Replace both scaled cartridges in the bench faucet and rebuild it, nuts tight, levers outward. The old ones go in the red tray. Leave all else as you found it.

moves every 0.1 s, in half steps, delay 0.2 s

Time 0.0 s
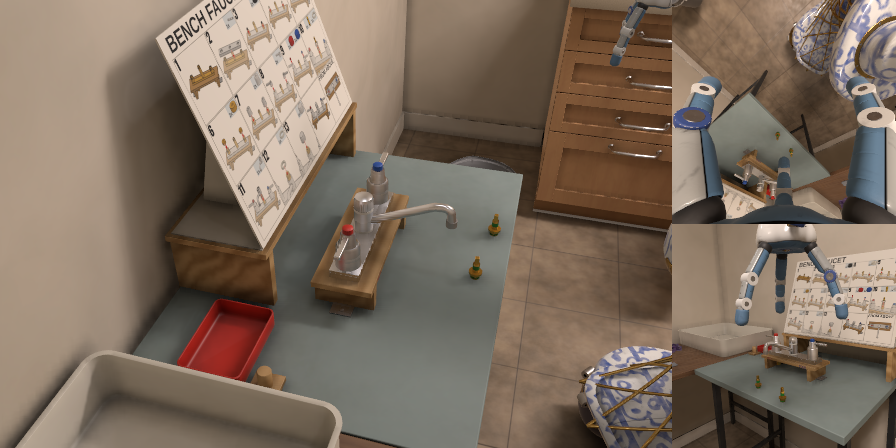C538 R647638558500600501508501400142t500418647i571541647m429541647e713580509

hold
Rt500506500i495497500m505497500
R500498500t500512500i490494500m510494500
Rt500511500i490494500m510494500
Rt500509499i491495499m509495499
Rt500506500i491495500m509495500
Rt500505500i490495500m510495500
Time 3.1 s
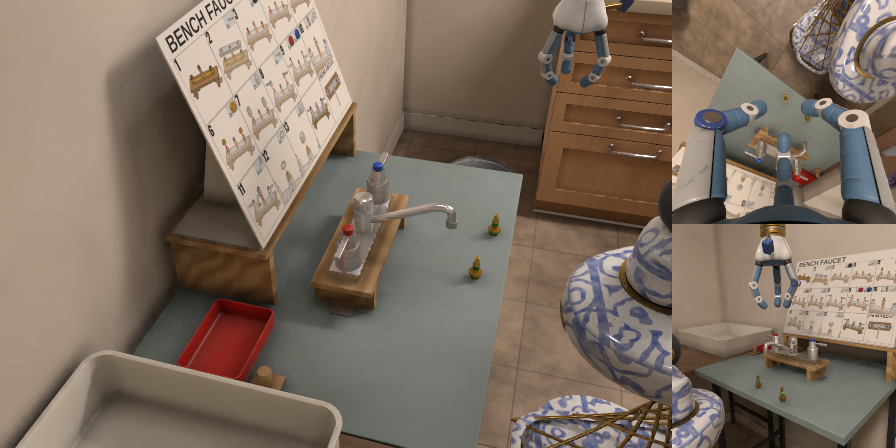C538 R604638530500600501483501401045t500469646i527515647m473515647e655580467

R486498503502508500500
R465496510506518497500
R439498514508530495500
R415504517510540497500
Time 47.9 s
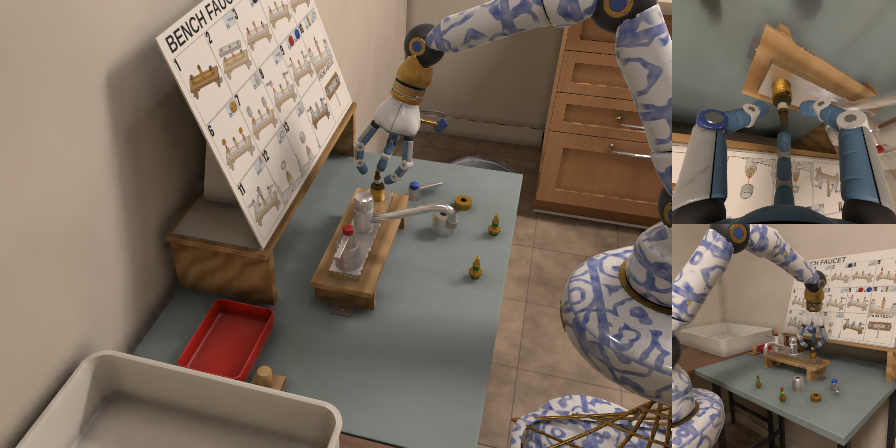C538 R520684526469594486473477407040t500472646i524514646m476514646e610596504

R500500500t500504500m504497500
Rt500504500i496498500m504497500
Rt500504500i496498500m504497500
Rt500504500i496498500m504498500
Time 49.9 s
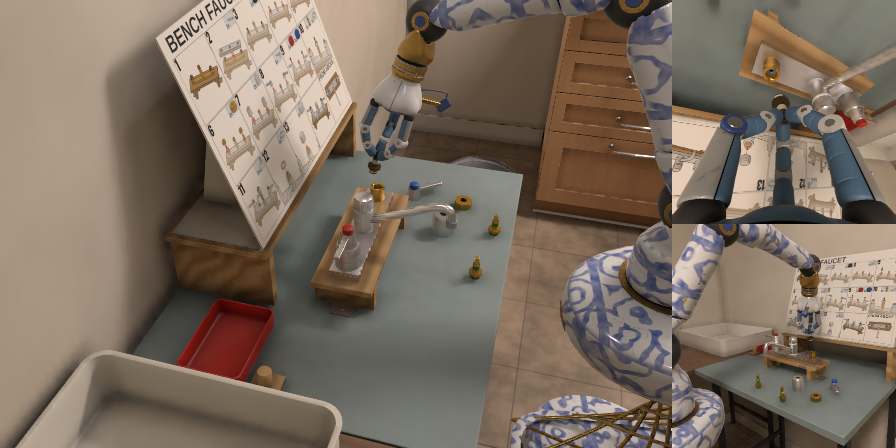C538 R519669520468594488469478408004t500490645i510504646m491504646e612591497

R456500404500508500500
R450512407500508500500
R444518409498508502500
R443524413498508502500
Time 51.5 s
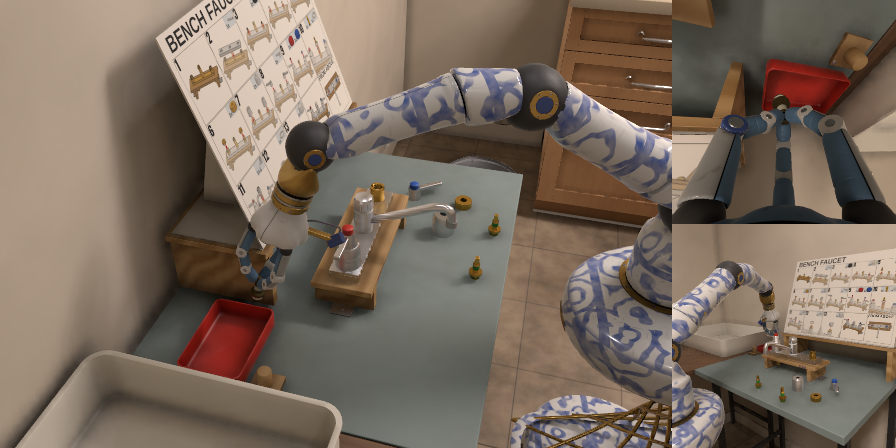C538 R467689453463593495448475418004t500491645i510505646m491505646e570621469

R492506501
hold
hold
R500500500
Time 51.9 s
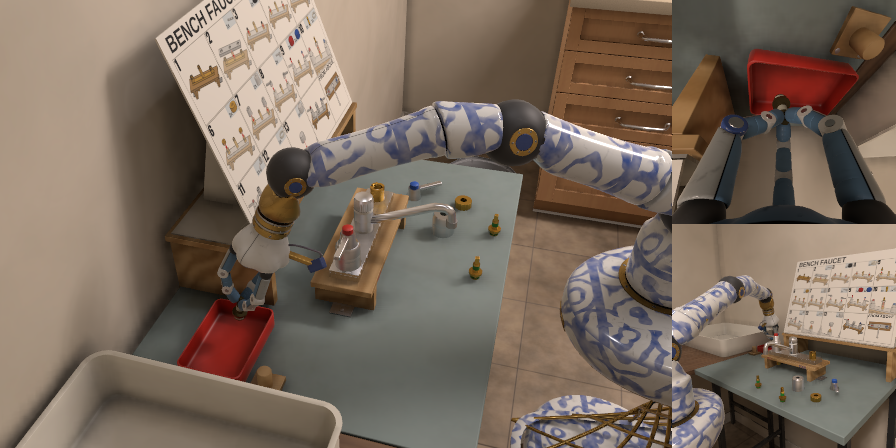C538 R461695450462592497445475420004t500491645i509505646m491505646e565629465

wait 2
R502526498
R504552496t500506497m515496492
R502554496
R502540498
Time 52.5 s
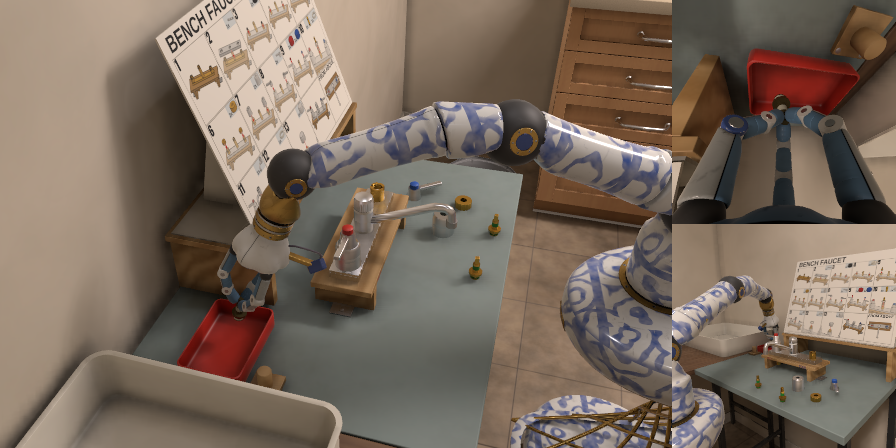C538 R461697450461592497446475420004t500491645i509505646m491505646e565630465

R502520498
hold
hold
R500502500498502500500
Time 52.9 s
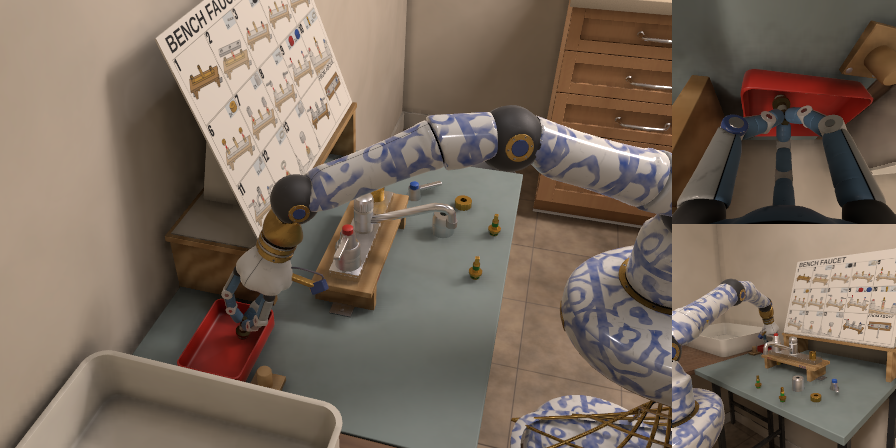C538 R461706450461592497446474420004t500491645i509505646m491505646e564631465

hold
R500500500500500500500
R500502500t500504498i488497494m511497495
Rt500501499i496499498m504499498
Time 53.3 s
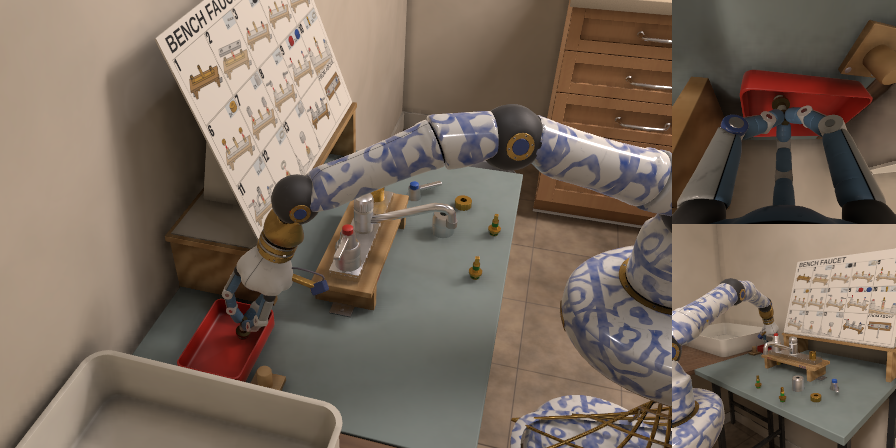C538 R461706450461592497445474421003t500492645i509505646m491505646e564631465

Rt500499500i501500500m499500500
Rt500498500i501500500m499501500
Rt500498500i501501500m499501500
R500498500t500497500i502501499m499501499
R500490500t500494501i505503500m495503500
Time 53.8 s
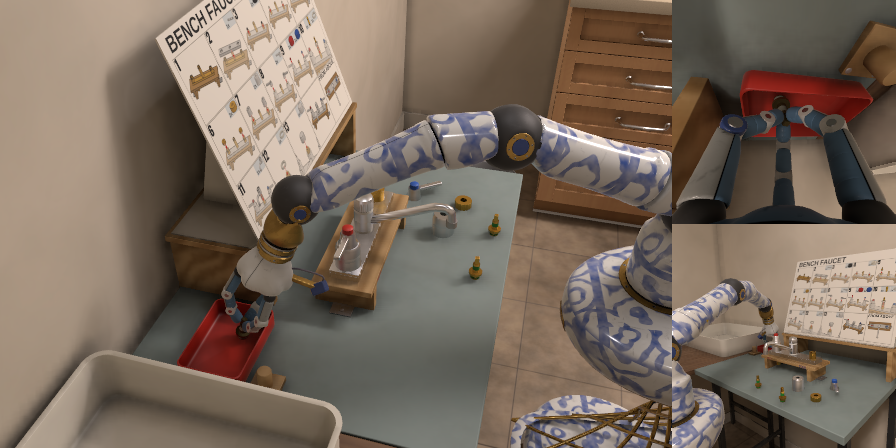C538 R461706449461592497445474421007t500491645i511505646m489506647e564631465

R500464500500498498500t500489501i509506500m490506500
R504438504502498498500t500489501m492505500
R517418512502496496500
R534408521503494494500m498502500
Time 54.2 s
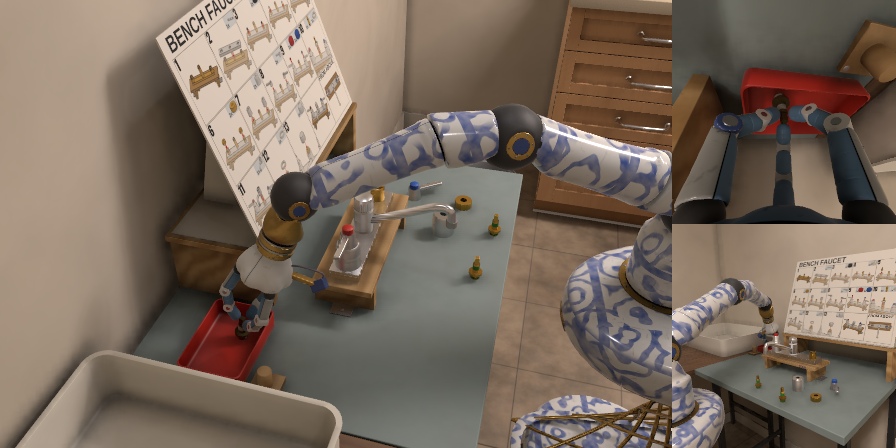C538 R461703449462592496445474420017t500484646i515508646m485508646e564631465

R554416533503494492500
R569428541503496492500
R577440546501496492500
R584452550501494492500e564428540
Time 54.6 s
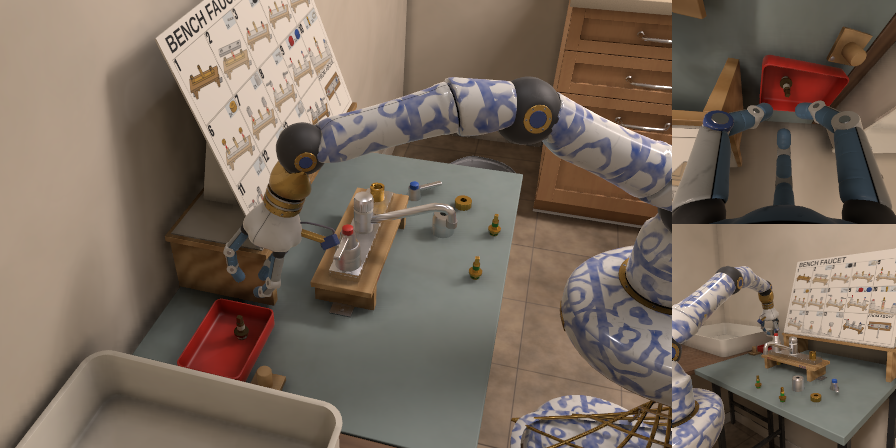C538 R468685454465594497447478418031t500477646i520512646m480512646e570619468

R588462553503494492500e568434537
R590468553503494490500
R592474553503494490500
R592480557503496490500
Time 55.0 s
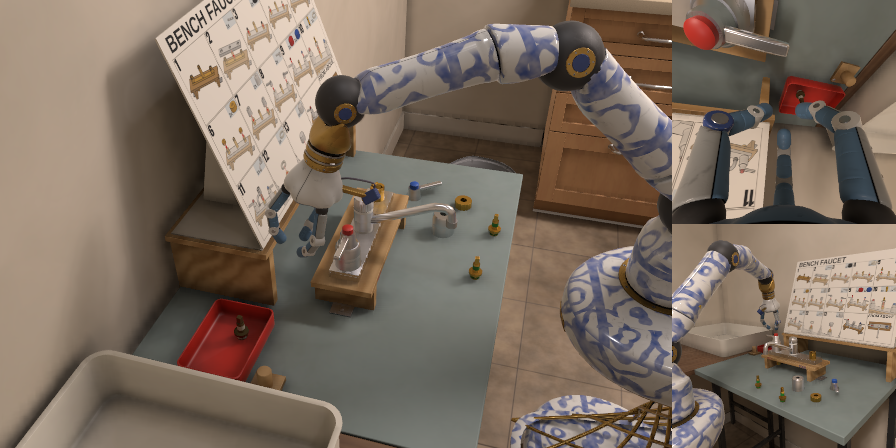C538 R486674464470595497449482416031t500477646i521512646m480512646e585603475

R594486556501496490500
R594490556501494490500
R594494556503494492500
R594498556503494492500
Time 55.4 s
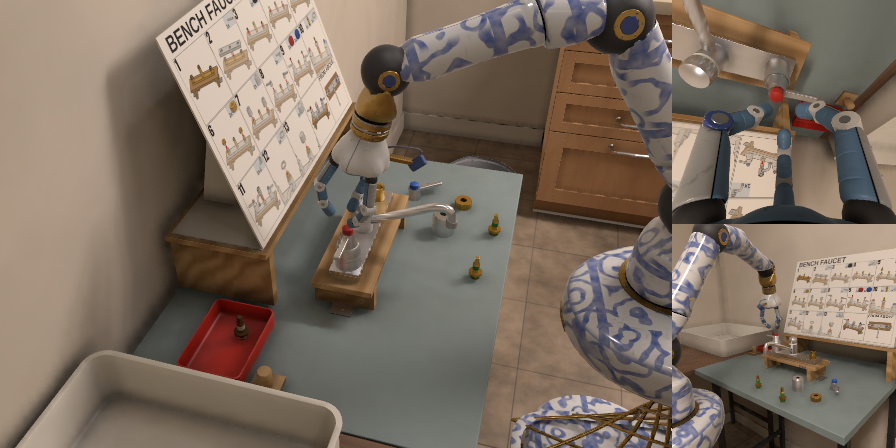C538 R506669476476597498451486414031t500477646i521512646m480512646e601591479

R594502556501494490500
R593506559501496490500
R592512557501496490500
R592516557503494490500
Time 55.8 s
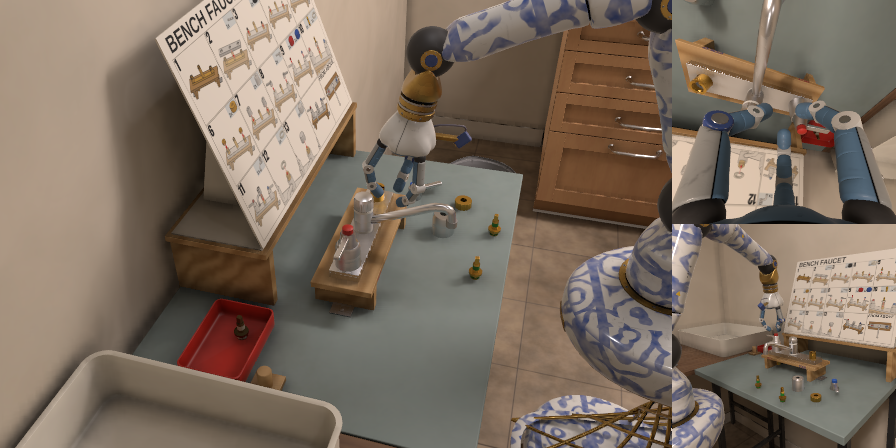C538 R527669488481598498455490411031t500477646i521512646m480512646e616585479

R592520557503494492500
R590524555501496492500
R588530553501496490500
R586538553501494490500
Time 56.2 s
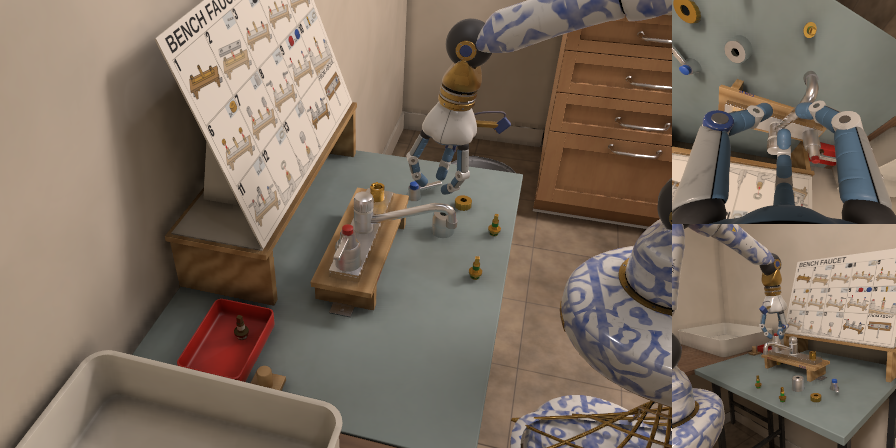C538 R547672500487599499458494410031t500477646i521512646m480512646e627581475

R584548552501494492500
R577556548503496492500
R566570539503496492500
R553578531501494492500
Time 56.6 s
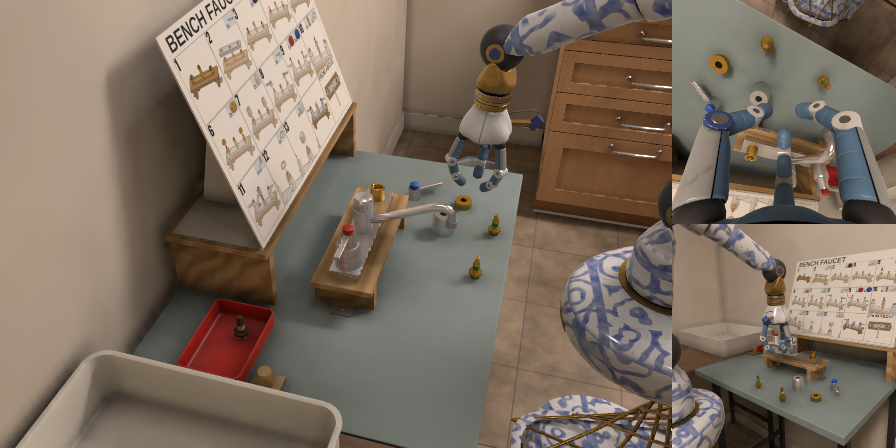C538 R566680511492600499461496408031t500477646i521512646m480512646e632580474

R534572521501494492500
R517560510501496494500
R504534504
R500510502502500498500
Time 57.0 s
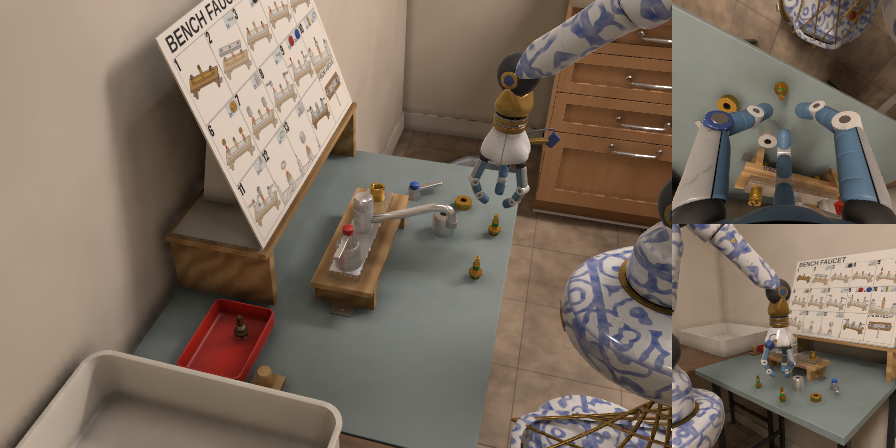C538 R578696518498600499465499406031t500477646i521512646m480512646e628582480

hold
R500498498
hold
hold
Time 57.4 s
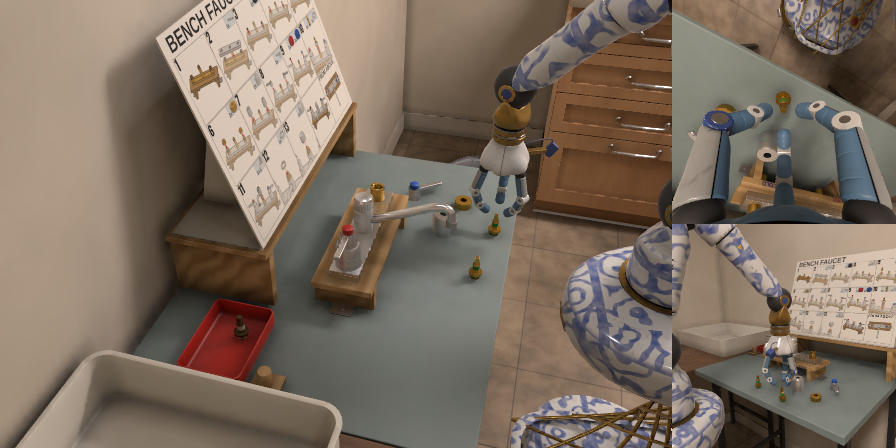C538 R579701519500600500465500406031t500477646i521512646m480512646e626583483

hold
R500510502500510500500
R498522502500520500500
R496528500500528500500
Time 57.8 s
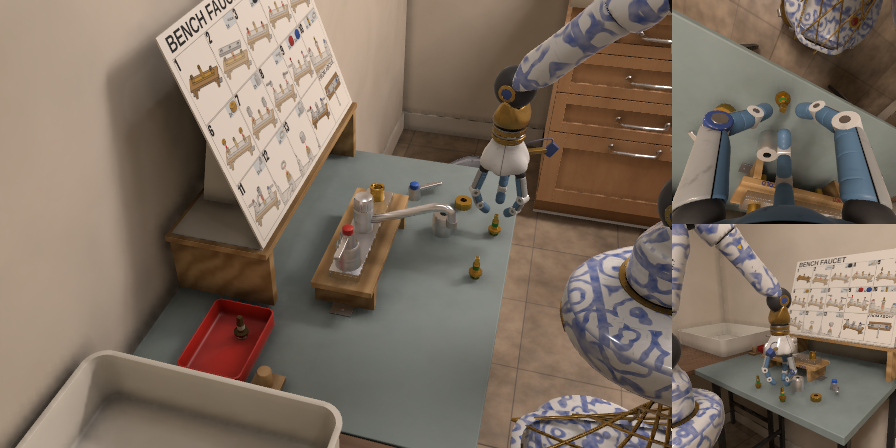C538 R579701519500600500464500407031t500477646i521512646m480512646e626583483

R498528500500530500500
R500524500500532500500
R500522502500532500500
R500518500502532500500
